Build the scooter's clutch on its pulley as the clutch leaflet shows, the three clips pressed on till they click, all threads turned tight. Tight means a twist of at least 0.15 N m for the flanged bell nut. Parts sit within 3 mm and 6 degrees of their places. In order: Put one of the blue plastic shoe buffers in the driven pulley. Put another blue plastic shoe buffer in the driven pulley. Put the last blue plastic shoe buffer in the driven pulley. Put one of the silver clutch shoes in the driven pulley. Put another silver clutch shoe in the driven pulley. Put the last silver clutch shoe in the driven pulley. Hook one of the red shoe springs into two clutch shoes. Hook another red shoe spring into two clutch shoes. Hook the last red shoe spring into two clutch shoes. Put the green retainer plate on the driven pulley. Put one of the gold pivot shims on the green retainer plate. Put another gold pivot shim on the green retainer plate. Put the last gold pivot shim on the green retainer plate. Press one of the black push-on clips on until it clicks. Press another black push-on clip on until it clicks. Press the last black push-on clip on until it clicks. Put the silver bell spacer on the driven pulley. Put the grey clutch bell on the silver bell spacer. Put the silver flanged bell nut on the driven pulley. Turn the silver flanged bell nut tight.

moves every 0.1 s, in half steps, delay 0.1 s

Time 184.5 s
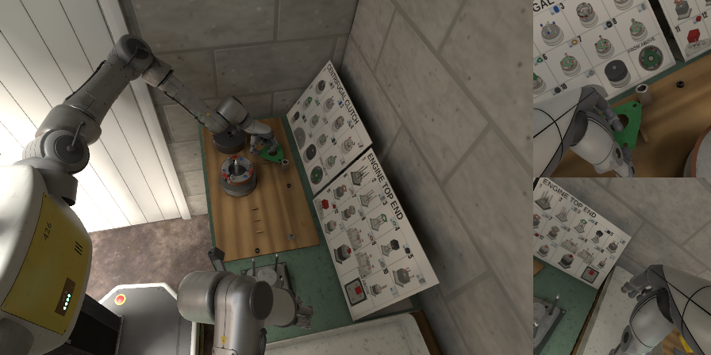C555 R507681286500600500600500507104t509490633i525612635m507613635r489613631e478641197 L501750450504598481402500480015t516471622i517428624m507451568r489454560e401651455

L496498499496494501500t500496499i501505498m500501502
L496498499494490501500
L496502499494490499500
L496508497494492499500
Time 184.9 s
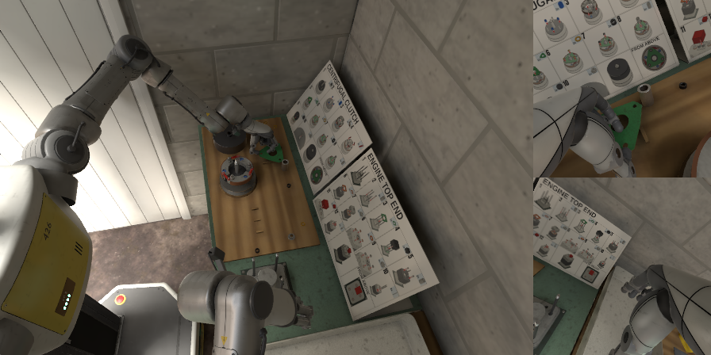C555 R507681286500600500600500507104t509490633i525612635m507613635r489613631e478641198 L501751450505597478403499475015t516471622i518428624m507452570r489454562e400652456

L496510499
L498510498
L498508498
L498506496
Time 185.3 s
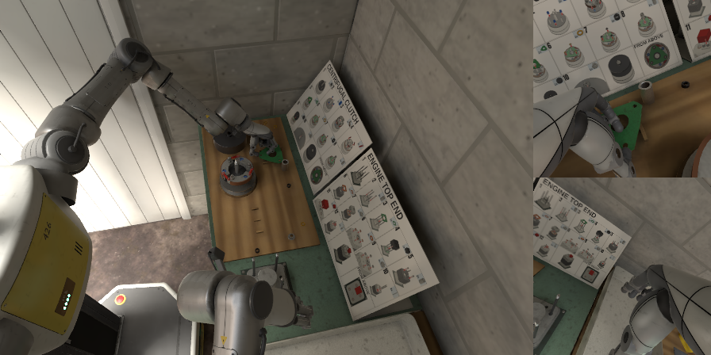C555 R507681286500600500600500507104t509490633i525612635m507613635r489613631e478641197 L500753450505597476404498473015t516471622i518428624m507452570r489454562e400655455

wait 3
Lt500498499i500502499
Lt500501500i500501500
Li500499500
Lt500501500
Lt500501500i500498500
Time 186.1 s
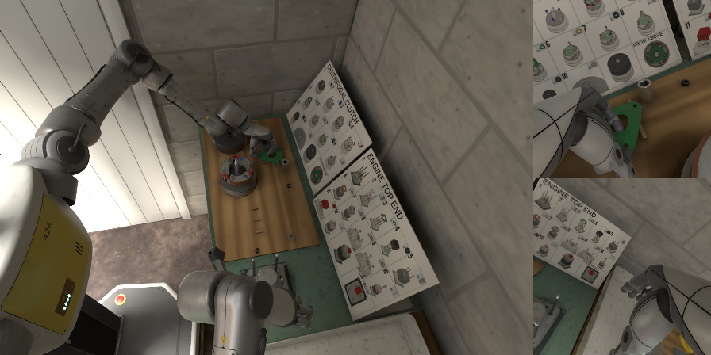C555 R507681286500600500600500507104t509490633i525612635m507613635r489613631e478641197 L500754450505597476404499473016t516472622i518427624m507452570r489454562e400655455

Lt499504500i499495500m500501504r500501504
Lt499505500i499494500m500500506r500501506
Lm500500507r500502507
Lm500500506r500501505
hold
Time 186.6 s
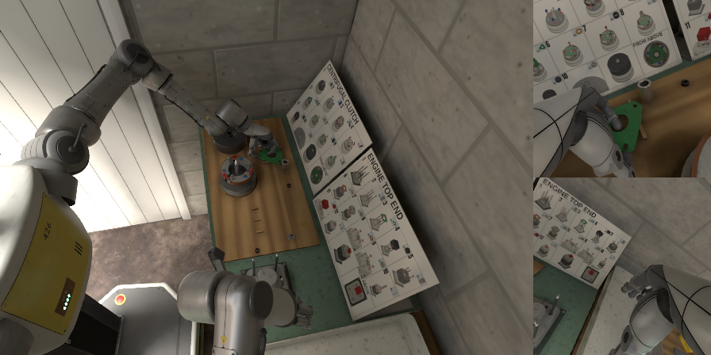C555 R507681286500600500600500507104t509490633i525612635m507613635r489613631e478641198 L500754450505597476404499473024t515477622i517421624m507453577r489456569e400655455

L498490498r500500502
L498476498m500500501
L498468496
L498468496
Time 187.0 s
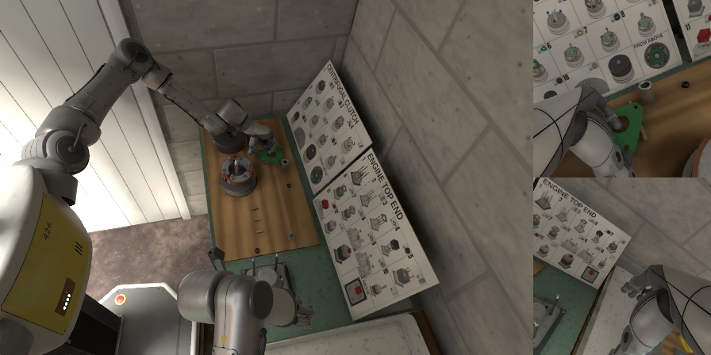C555 R507681286500600500600500507104t509490633i525612635m507613635r489613631e478641198 L500751450505597476404499473024t515477622i517421624m507453580r489457571e399652456

L498476498
hold
hold
hold
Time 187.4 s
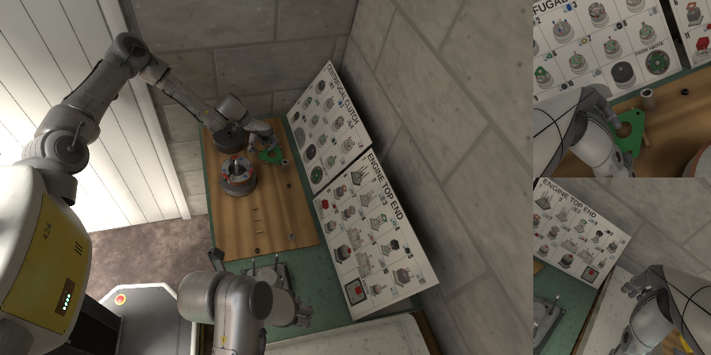C555 R507681286500600500600500507104t509490633i525612635m507613635r489613631e478641198 L500748450505597476404499473024t515478622i517421624m507453580r489457571e399650456

Lt500501501i500498501m500500501
Lt498506506i501491507m499499512
Lt496517511i502479512m499490534
Lt495527510i506473509m499460550
Lt496524504i507481504m501444541
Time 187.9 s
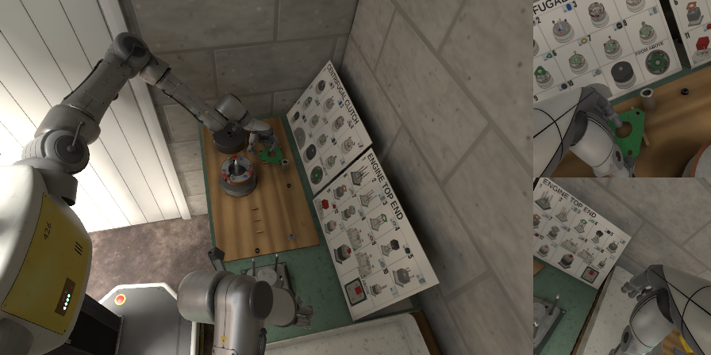C555 R507681286500600500600500507104t509490633i525612635m507613635r489613631e478641198 L500748450505597476404499473046t512489632i518404634m505450604r489457571e399650456

Li504492500m501452519
Lt499507498i504495499m501470503
Lm501485500
hold
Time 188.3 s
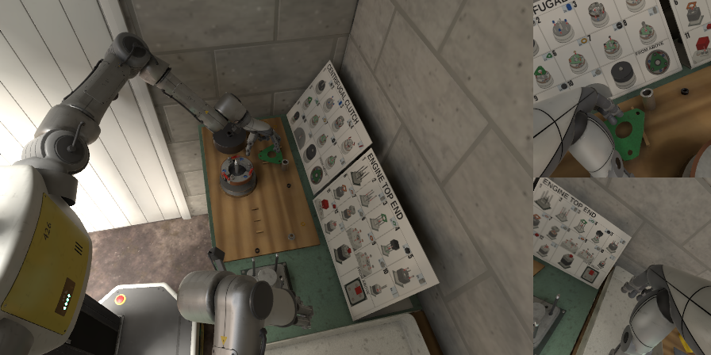C555 R507681286500600500600500507104t509490633i525612635m507613635r489613631e478641198 L500748450505597476404499473102t509509633i525389635m507392635r489457571e399650456

Lt500501500m500497500
hold
L508486497510502501500
L522466495527506505500
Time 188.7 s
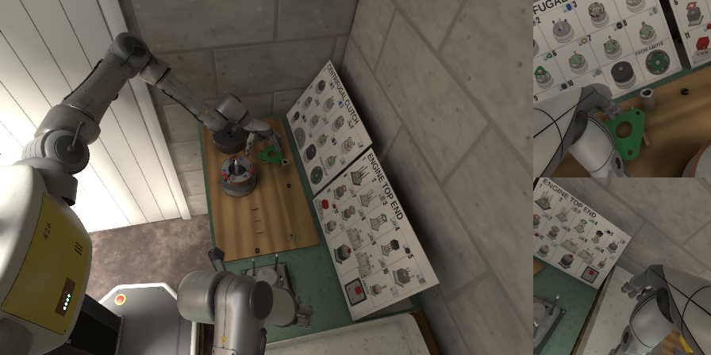C555 R507681286500600500600500507104t509490633i525612635m507613635r489613631e478641197 L500748450505597476404499473104t509510633i526387635m507387635r489457571e399650456

L531466494535508504500
L531494494533508504500
L524514495523504503500
L512512498512502500500
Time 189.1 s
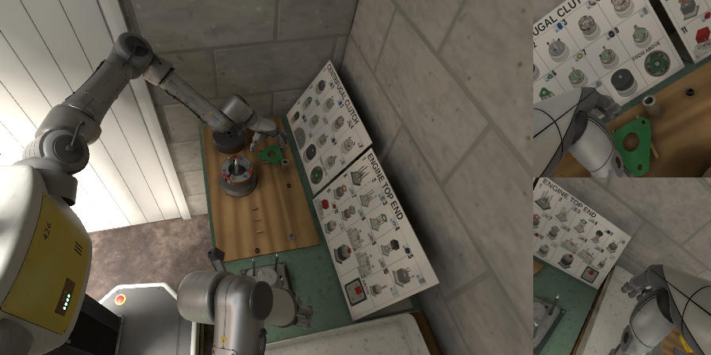C555 R507681286500600500600500507104t509490633i525612635m507613635r489613631e478641197 L506745450501600498402501478104t509510633i526387635m507387635r489457571e404652455

hold
hold
L496496497
L496508497
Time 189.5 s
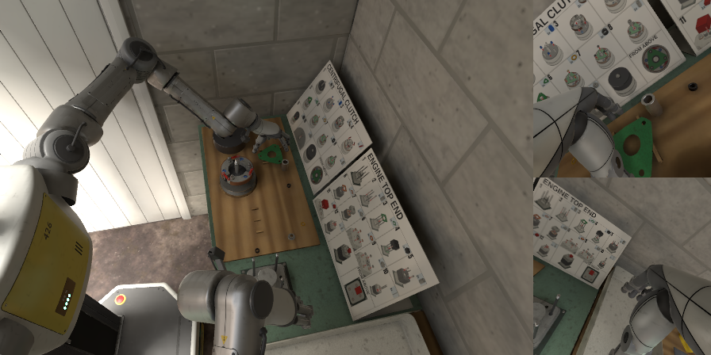C555 R507681286500600500600500507104t509490633i525612635m507613635r489613631e478641198 L507746451502600501402502478104t509510633i526387635m507387635r489457571e404653455

L496526499498502500500
L496536499e511522495
L498532498500502500500e511520495
L498518498
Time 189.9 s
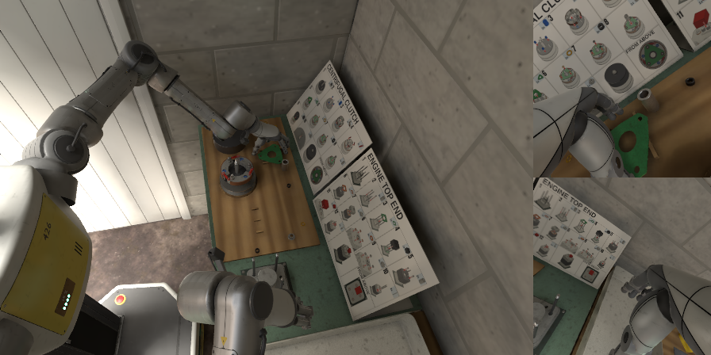C555 R507681286500600500600500507104t509490633i525612635m507613635r489613631e478641197 L507751450501600500402501479104t509510633i526387635m507387635r489457571e405656454

L498508496
hold
hold
hold
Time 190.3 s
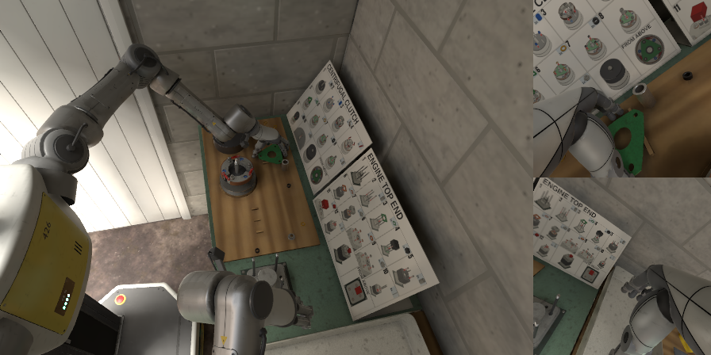C555 R507681286500600500600500507104t509490633i525612635m507613635r489613631e478641197 L507753450501600500402501480104t509510633i526388635m507387635r489457571e405657454

Lt501494501i500506501m500504500
Lt501492501i500507501m500505500
Li500506500m500506500
Lt501496500i500504500m500506500
Lt501496500i500504500m500506500
Lt501496500i500505500m500506500
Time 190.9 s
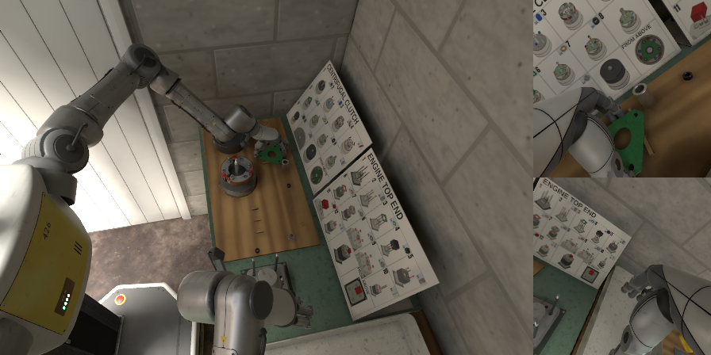C555 R507681286500600500600500507104t509490633i525612635m507613635r489613631e478641197 L507753450501600500402501480091t510502634i526395635m507394635r489457571e405657454

Lt500499500i500501500m500501500
Lt500494501i499501501m500502501r500500499
Lt500491502i499502501m500503501r500500497
Lt500491501
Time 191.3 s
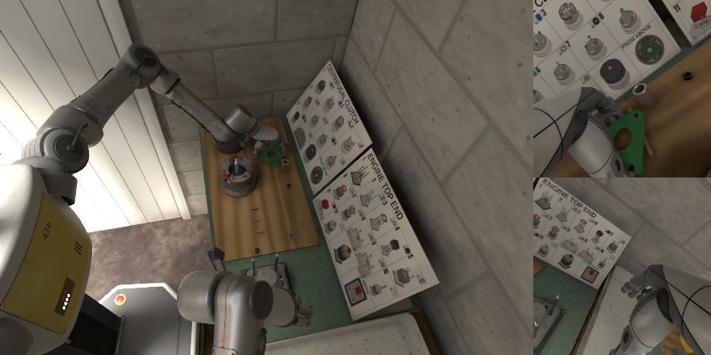C555 R507681286500600500600500507104t509490633i525612635m507613635r489613631e478641197 L507753450502600500402502480089t510501634i525396636m507396635r489457570e405657454

Lt500492501i500505500m500504500r500500497
L498498498t500493500r500500497
Lt500493501r500500497
Lt500492501i500504501r500499497
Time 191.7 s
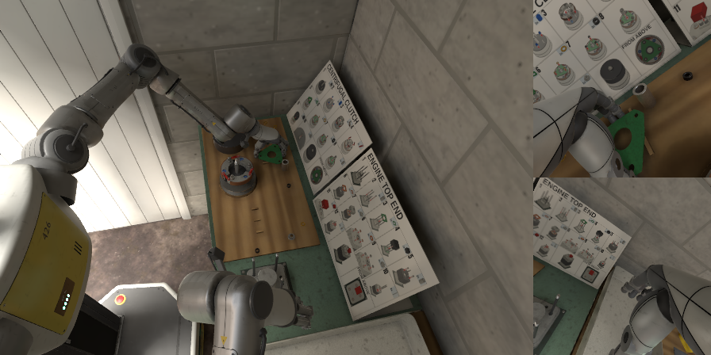C555 R507681286500600500600500507104t509490633i525612635m507613635r489613631e478641197 L507753450502600500402502480088t510501634i526397635m507396635r489457566e405657454

Lt500492501r500499497
Lt500492501
Lt500492500r500499498
L498494498t500492500
L498488498t500492500r500499499
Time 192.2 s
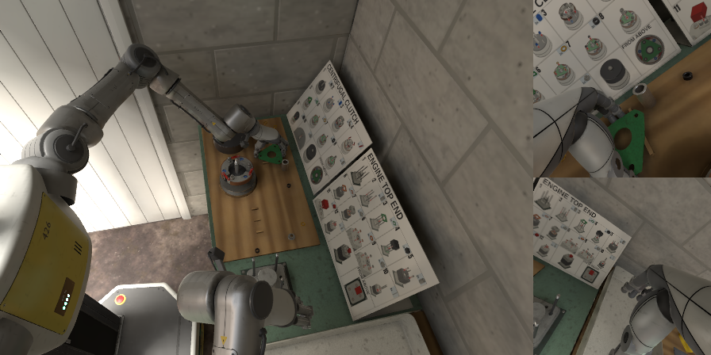C555 R507681286500600500600500507104t509490633i525612635m507613635r489613631e478641197 L507753450502600500402502480088t510501634i526397636m507396635r489455563e405657454

L496470497t500492501
L493448491500502500500t500492501
L477432481500510500500t500492501
L459424461500524500500t500492501
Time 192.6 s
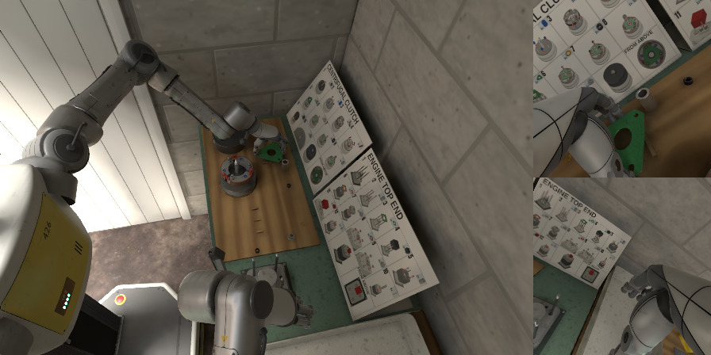C555 R507681286500600500600500507104t509490633i525612635m507613635r489613631e478641197 L506746449502600500402502481088t510501634i526397636m507396635r489454562e403650455

L441422449500538500500t500492501
L436422444500550500500t500492501
L436426444498556500500t500492501
L439430445498558502500t500492501
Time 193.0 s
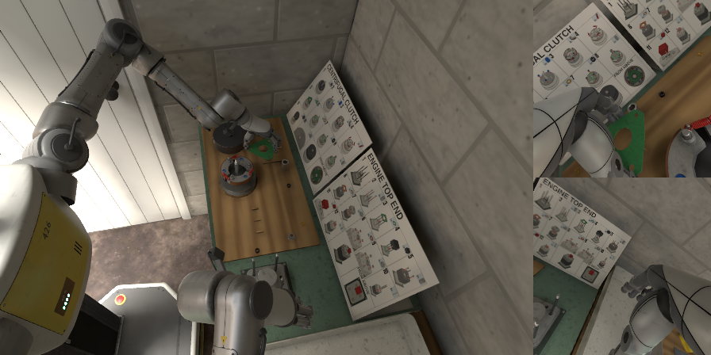C555 R507681286500600500600500507104t509490633i525612635m507613635r489613631e478641197 L495731440502600500400502509088t510501634i526397636m507396635r489454562e394633456

L441432445500558502500t500492501
L438432443500558500500t500492501
L438438441498560500500t500492501
L440462443498558502500t500492501
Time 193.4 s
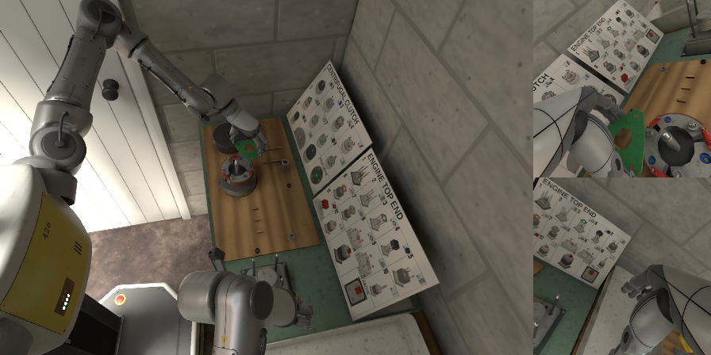C555 R507681286500600500600500507104t509490633i525612635m507613635r489613631e478641198 L483718430502600500412502547088t510501634i526397636m507396635r489454562e385621453

L451496448498552502500t500492501
L472540469498538502500t500492501
L490566487498526502500t500492500
L500566498t500492500
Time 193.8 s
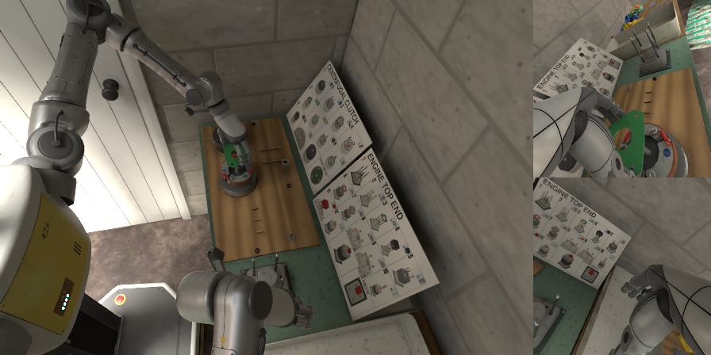C555 R507681286500600500600500507104t509490633i525612635m507613635r489613631e478641198 L475720422502600499431502572088t510501634i526397636m507396635r489454562e388623454

L500544498t500492501
L496520497t500492501
Lt500492501
Lt500492501
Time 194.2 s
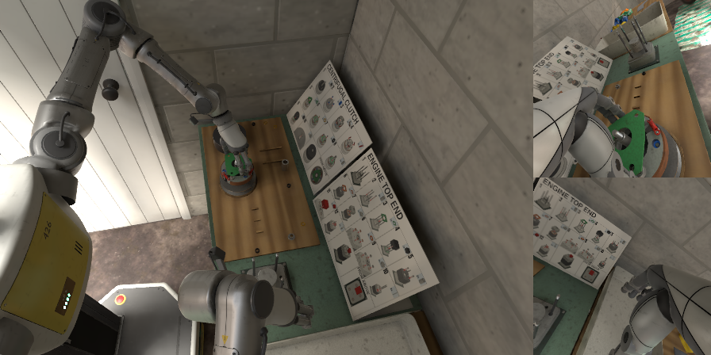C555 R507681286500600500600500507104t509490633i525612635m507613635r489613631e478641197 L476728422501600499433502575088t510501634i526397636m507396635r489454562e391626454

Lt500492501
L500500500t500492501
L502502500500500502500t500492501
L502502498t500492501
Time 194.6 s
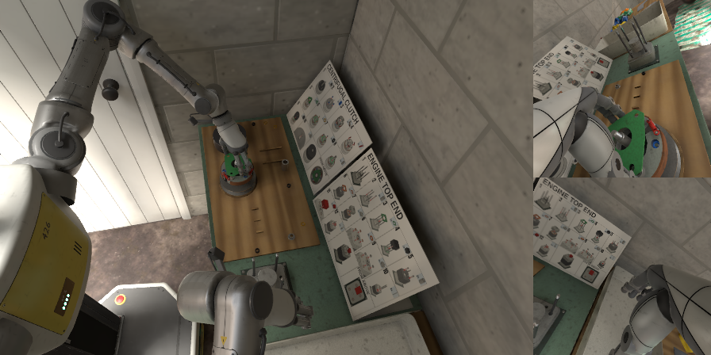C555 R507681286500600500600500507104t509490633i525612635m507613635r489613631e478641198 L476729422501600499433502574088t510501634i526397636m507396635r489454562e392626454

L502502498t500492501
L500504498t500492501
L498506498t500492501
L498506498t500492501
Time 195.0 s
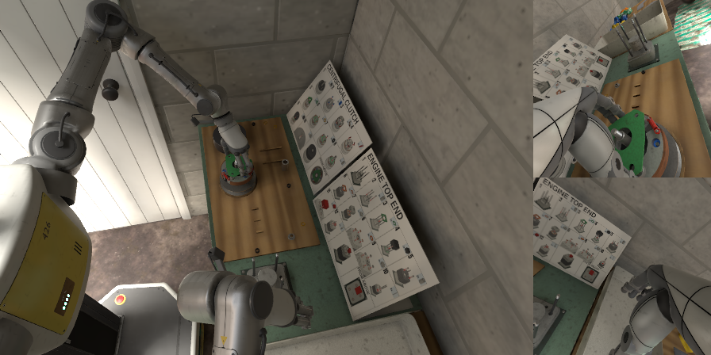C555 R507681286500600500600500507104t509490633i525612635m507613635r489613631e478641198 L476730422500600499433501575088t510501634i526397636m507396635r489454562e393627454

L498506498t500492500
L498504498t500492500
Lt500492500
Lt500492501
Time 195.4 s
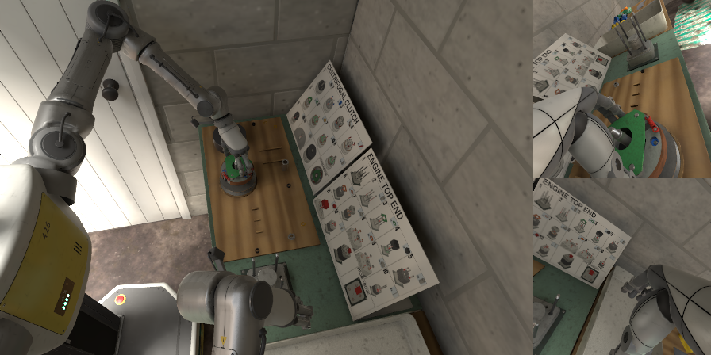C555 R507681286500600500600500507104t509490633i525612635m507613635r489613631e478641198 L476732422500600499433501574088t510501634i526397636m507396635r489454562e393627454

Lt500492501
Lt500492501
Lt500492501
Lt500493501i499503500
Lt500497500i500501500m500502500
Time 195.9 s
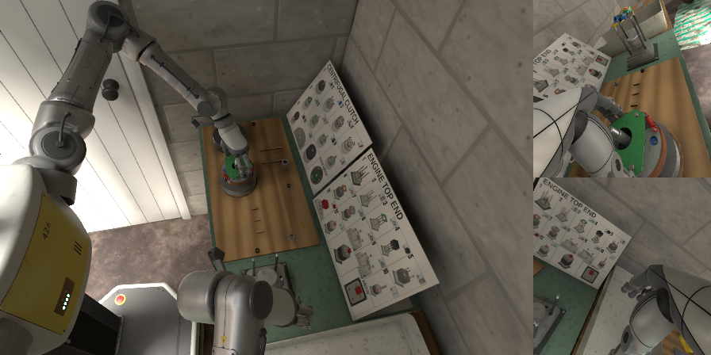C555 R507681286500600500600500507104t509490633i525612635m507613635r489613631e478641198 L476732422500600499433501575088t510501634i526397636m507396635r489454562e393627454

Lt500500499i500499500m500499500
Lt500501500
Li500499500m500499500
Lt500501500i500499500m500499500
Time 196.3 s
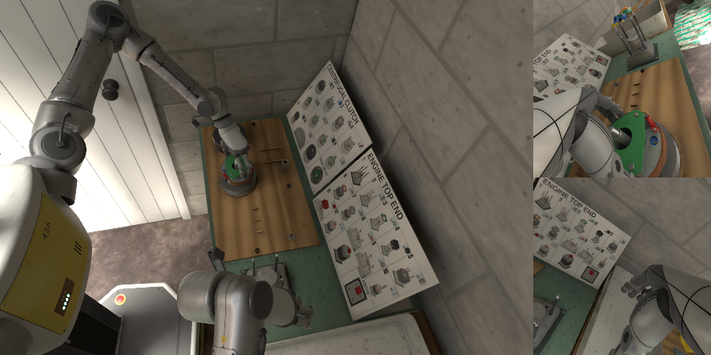C555 R507681286500600500600500507104t509490633i525612635m507613635r489613631e478641198 L476732422500600499433501575091t510502633i526396636m507395635r489454562e393627454

Lt499504500i500497500m500497500r500501503
Lt499507500i499495500m500493500r500501505
Li499495500m500495500r500501506
Lr500501505
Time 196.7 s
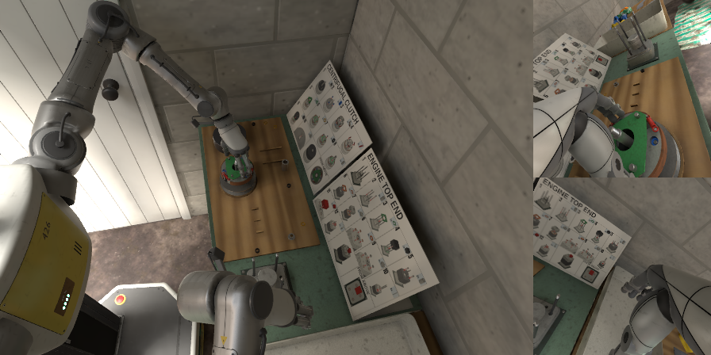C555 R507681286500600500600500507104t509490633i525612635m507613635r489613631e478641198 L476731422500600499433501574101t509508633i526391636m507390635r489455566e393627454

Lr500501504
L498486496
L498470496
L498462498
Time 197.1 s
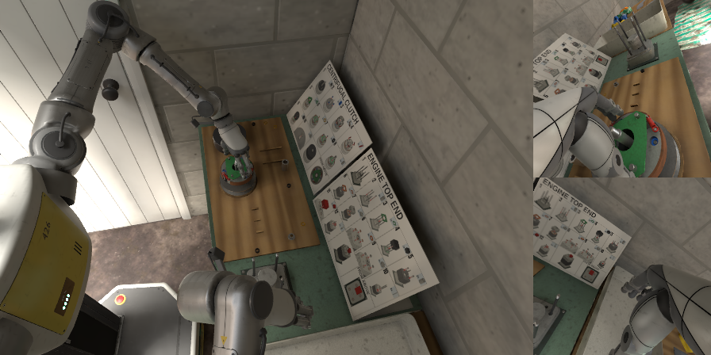C555 R507681286500600500600500507104t509490633i525612635m507613635r489613631e478641198 L476730422500600499433501575104t509509633i525389635m507389635r489457571e392626454

L498464498
L498474498
hold
L500496498
